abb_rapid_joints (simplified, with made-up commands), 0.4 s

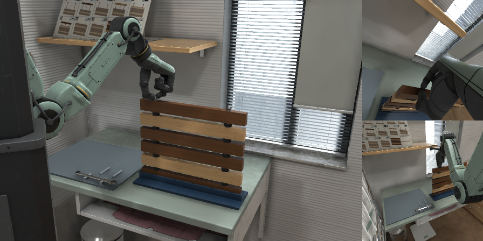R joints 62 12 119 -4 -94 6, 335 -466 1042, 1 0 -100, 36 -93 0, 1, tips 21 40 129, 25 66 132, 9 54 76, -13 52 69. Torso joints 751. Base. Camera -745 -152 1342, 89 -33 -31, -34 -94 1
MoveAbsJ [61.8,12.3,118.7,-4.0,-94.0,5.6], v10, fine, tool0;
g_MoveTo 0.7;
Set_thumb [21.4,40.3,129.1];
Set_index [24.7,66.5,131.7];
Set_middle [8.5,53.7,76.3];
Set_ring [-13.3,51.8,68.6];
Set_torso [751.1];
Set_base [0.0,0.0,0.0];

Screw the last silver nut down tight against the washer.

MoveAbsJ [56.5,12.7,117.8,-17.7,-96.8,22.9], v150, fine, tool0;
g_MoveTo 0.0;
Set_thumb [25.3,58.3,119.1];
Set_index [28.5,48.5,119.7];
Set_middle [8.5,53.7,76.1];
Set_ring [-13.2,51.6,69.2];
